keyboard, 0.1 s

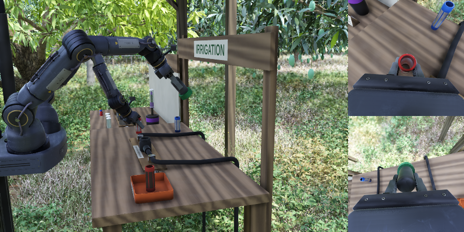R 14 182 1496, 59 77 25, 18 17 -97, 42. L -208 463 1894, 48 73 49, 71 0 -70, 31. Base. Camera 515, -1 21 98, 100 3 0

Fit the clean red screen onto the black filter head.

R> x6 L> d2 r17 s10 x5
